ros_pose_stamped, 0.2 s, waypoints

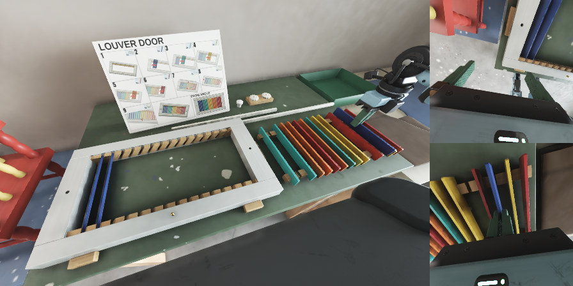R 433 -626 903, 0 0 -100, 0 -100 0, 5. L 341 351 1029, 0 0 -100, 0 -100 0, 110. Base. Camera 203 -21 1258, 61 -18 -77, -28 -96 0
right_pose: {position: {x: 0.4334, y: -0.6256, z: 0.9030}, orientation: {x: 1.000, y: 0.000, z: 0.001, w: 0.001}}
right_gripper: {position: 0.0047}
left_pose: {position: {x: 0.3410, y: 0.3512, z: 1.0288}, orientation: {x: -1.000, y: -0.001, z: 0.000, w: 0.000}}
left_gripper: {position: 0.1100}
base: {forward: 0.0000, left: 0.0000, turn_left: 0.000}

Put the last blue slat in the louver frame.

right_pose: {position: {x: 0.4345, y: -0.6043, z: 0.9390}, orientation: {x: 1.000, y: 0.000, z: -0.001, w: -0.008}}
right_gripper: {position: 0.0000}
left_pose: {position: {x: 0.3410, y: 0.3515, z: 1.0290}, orientation: {x: -1.000, y: -0.001, z: 0.000, w: 0.000}}
base: {forward: 0.0000, left: -0.0002, turn_left: 0.000}
